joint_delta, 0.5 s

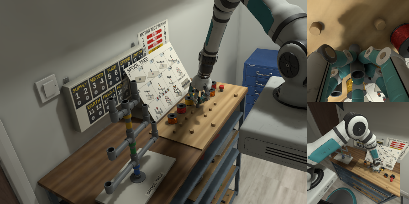R joints 39 54 98 24 15 -46, 538 -348 56, 25 -6 -97, 93 -26 25, 14, tips 0 -17 146, 14 -4 146, 8 11 146, -8 12 146, -16 -5 146. Torso joints 861. Base. Camera 12 757 767, 51 -70 -50, -84 -54 -10

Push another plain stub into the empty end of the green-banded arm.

R486420554445518587487t500510495i485504492m492488492r508489493l514503492 B500500500
